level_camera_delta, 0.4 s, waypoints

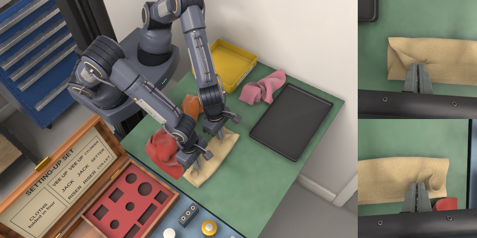R -44 1055 499, 14 98 -11, -62 0 -78, 2. L 47 1055 615, 14 98 -11, -62 0 -78, 2. Camera 1091, -9 83 55, 99 10 0

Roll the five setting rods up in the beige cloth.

R490502507500500500498 L491502508500500500498
